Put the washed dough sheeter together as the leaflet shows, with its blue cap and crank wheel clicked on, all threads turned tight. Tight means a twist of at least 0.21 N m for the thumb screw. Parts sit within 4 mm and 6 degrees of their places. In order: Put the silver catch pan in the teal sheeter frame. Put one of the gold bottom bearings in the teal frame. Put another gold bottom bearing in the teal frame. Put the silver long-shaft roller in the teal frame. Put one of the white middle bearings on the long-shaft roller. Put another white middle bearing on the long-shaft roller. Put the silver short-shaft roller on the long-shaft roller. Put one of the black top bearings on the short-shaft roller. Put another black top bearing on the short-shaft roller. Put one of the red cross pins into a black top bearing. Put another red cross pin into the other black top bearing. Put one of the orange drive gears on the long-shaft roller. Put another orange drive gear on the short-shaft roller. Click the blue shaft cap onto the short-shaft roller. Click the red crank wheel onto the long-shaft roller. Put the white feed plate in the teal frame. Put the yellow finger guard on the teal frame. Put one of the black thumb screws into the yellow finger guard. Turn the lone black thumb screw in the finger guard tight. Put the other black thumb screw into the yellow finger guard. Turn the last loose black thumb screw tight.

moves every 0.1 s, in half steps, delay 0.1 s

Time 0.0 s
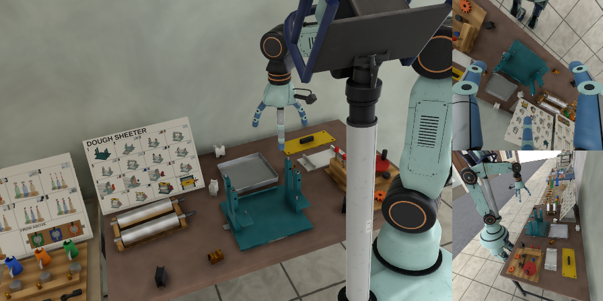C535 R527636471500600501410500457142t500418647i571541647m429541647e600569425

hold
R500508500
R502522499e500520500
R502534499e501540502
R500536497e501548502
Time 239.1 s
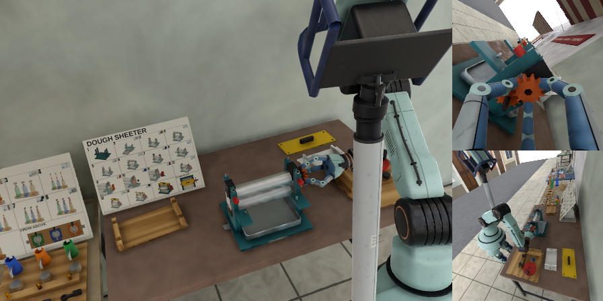C535 R552706505405502469472458586037t500475645i522515645m476515645e607625490

R500500500520500508500
R496500498512500503500
R492500496
R487500495
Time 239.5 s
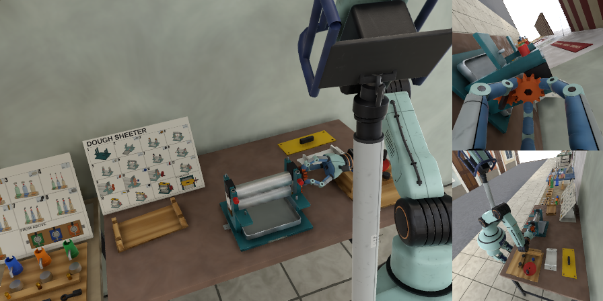C535 R552706505405502470474445579037t500475645i522515645m476515645e606625490

R488500497
R493500497
hold
hold
hold
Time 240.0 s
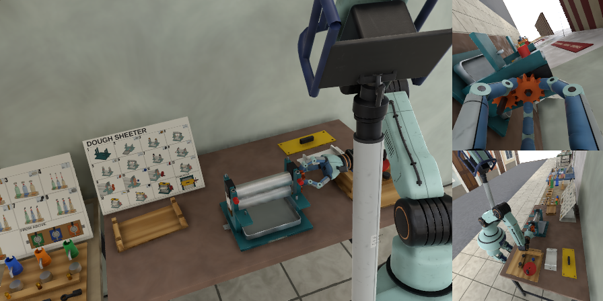C535 R550706504405502470473446580037t500475645i522515645m476515645e605625490

R493500497
R487500495
R489500495
R496500498
hold
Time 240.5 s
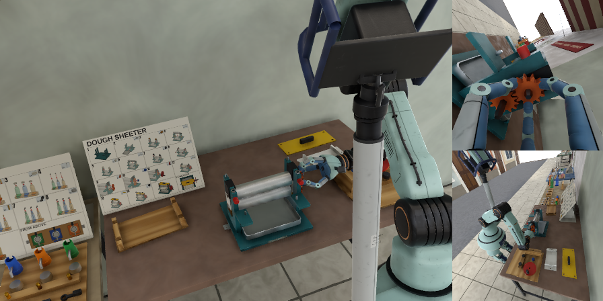C535 R548706503405502470473446580037t500475645i522515645m476515645e604625490

hold
Rt500528485i468479478m532480479
Rt500512494i484489491m517489492
Rt500492500i505501500m496501500
Rt500485502i513506502m489505502
Rt500484502i515507502m487506502
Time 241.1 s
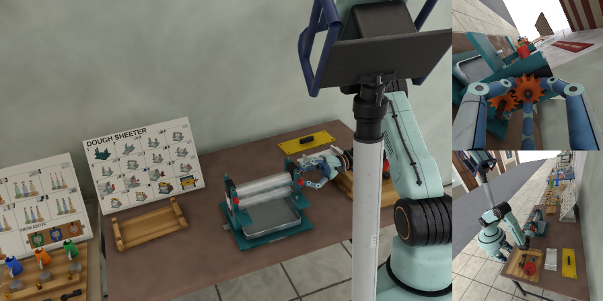C535 R548706504405502470473446580044t500470645i525516645m474516645e604625490

Rt500489501i513505501m489505501
Rt500497500i506502500m496502500
Rt500501500m501500500
hold
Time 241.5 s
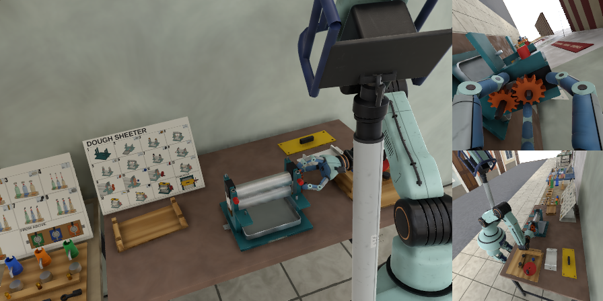C535 R548706503405502470473446580070t500457647i538521647m463521647e604625490

Ri499500500
hold
Ri498500500
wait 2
R511500505i498499500
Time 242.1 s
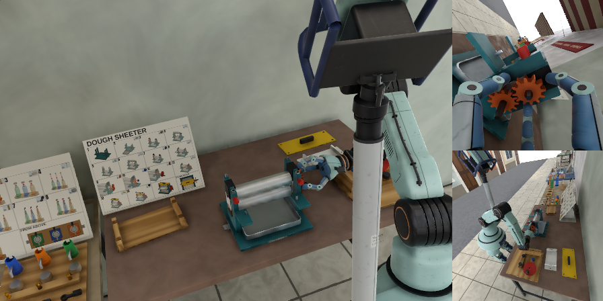C535 R548706503405502470473446580067t500458647i537521647m465521647e604625490

R530500511
R549500517501500502500i499499500
R561500520
R549500517
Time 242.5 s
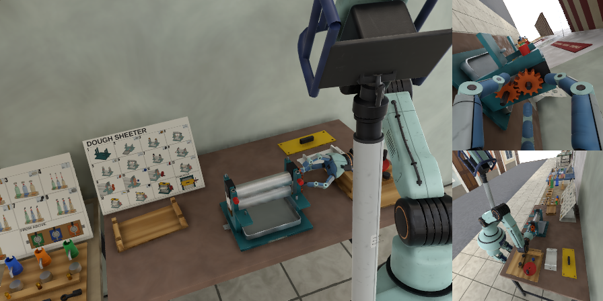C535 R556706506405502470474445579066t500459647i535520647m465521647e608625490

R520500508
R503500500
hold
Rt500502500i499499500m501499500
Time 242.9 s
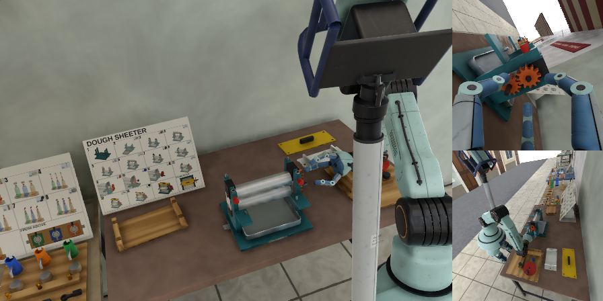C535 R560706507405502470474445579066t500459647i535520647m465521647e612626491

R517500510505494494500t500513500i490494500m510494500
R543500526513486483500t500510498i488493497m512493497
R554500535518482477500t500504500i496498500m504498500
R548500532520482476500t500503500i498499500m502499500
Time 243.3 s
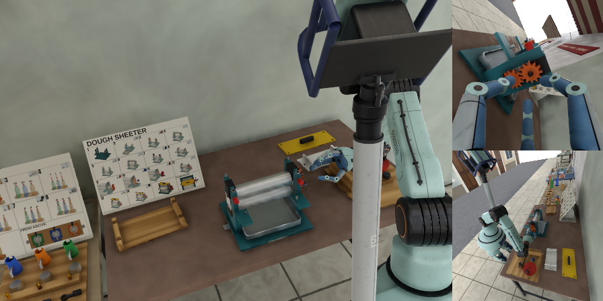C535 R566707511408511464464443574045t500469646i526515645m474515645e613625490

R538500529523480476500t500515495i484491493m516490493
R535502529524480475500t500503500i498499500m502499500
R534502527524480475500t500509497i488493496m512493496
R531502527523480476500t500494503i507504504m493504504
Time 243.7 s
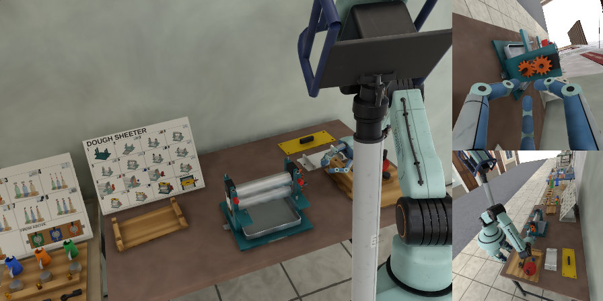C535 R576708517418534455444440557030t500476645i519511644m480511644e615622488

R531502527524480478500
R530504525525480477500
R529502523525480477500
R527502525526480479500t500499500
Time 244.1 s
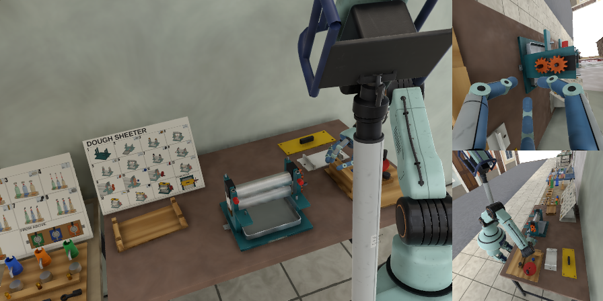C535 R583709523433556452426443536040t500472647i524514647m476514647e613620486

R526504523525480480500
R526506523525480480500
R526506523526480479500
R526506523528480480500
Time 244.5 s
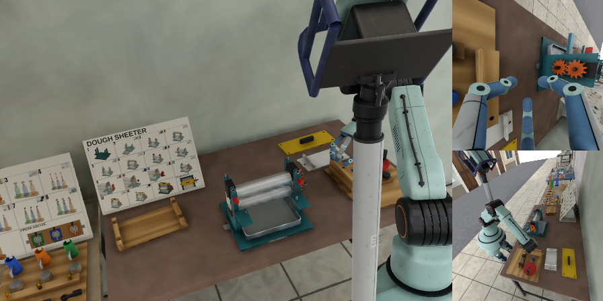C535 R590710528450574455414450514041t500471647i525514647m475514647e611616484

R527506520528480480500
R527506520526480481500
R525508521526480481500
R524508520528480480500
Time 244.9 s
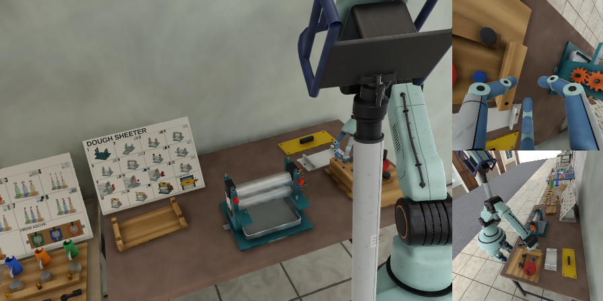C535 R596712533467588465408462491042t500471647i525514647m475514647e609612481

R524510520528478480500
R524512520526478481500
R524516520526480481500
R524516520527478483500
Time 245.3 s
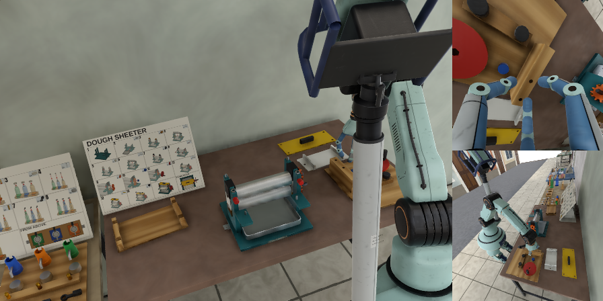C535 R602715538485597480407479470042t500471647i525514647m475514647e606608478

R523522518526478484500
R520532515524482485500
R515530511519488489500
R509518506511492492500
